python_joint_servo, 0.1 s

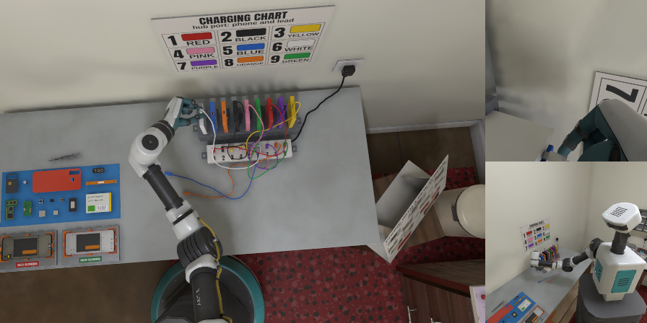R joints 33 20 62 -42 -74 5, 507 -564 1010, -42 -71 -57, 87 -49 -2, 1, tips 16 35 125, 16 57 125, 7 45 63, -10 43 55, -22 42 50. Torso joints 430. Base. Camera 166 -430 2091, 13 -11 -99, -70 -71 -1
arm.servo_j([0.574, 0.346, 1.088, -0.729, -1.295, 0.091])
arm.gripper.move(0.001)
arm.move_thumb(0.016, 0.035, 0.125)
arm.move_index(0.016, 0.057, 0.125)
arm.move_middle(0.007, 0.045, 0.063)
arm.move_ring(-0.010, 0.043, 0.055)
arm.move_little(-0.022, 0.042, 0.050)
torso.move(0.430)
base.move(0.000, 0.000, 0.000)

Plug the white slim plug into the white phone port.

arm.servo_j([0.571, 0.348, 1.086, -0.718, -1.289, 0.083])
arm.gripper.move(0.000)
arm.move_thumb(0.021, 0.058, 0.116)
arm.move_index(0.020, 0.037, 0.117)
